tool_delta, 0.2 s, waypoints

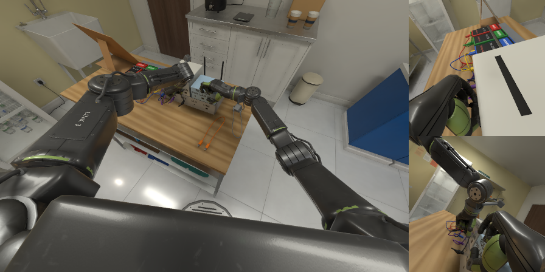R -2 448 522, -69 69 21, -59 -71 38, 17, tips 17 24 106, 17 69 108, 7 44 74, -10 40 66, -21 39 59. L -152 514 621, 15 94 31, 97 -7 -24, 0, tips 13 -37 105, 19 -55 108, 7 -45 63, -10 -43 56, -22 -42 51. Base. Head 7 57. Camera 605, 0 84 55, 100 0 0

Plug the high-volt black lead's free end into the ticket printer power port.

R499499500500500500501t500499500i500500500m500500500r500500500l500500500 L506506502499500501500t507481488i505520485m500500501r500501501l500500500 B500500500
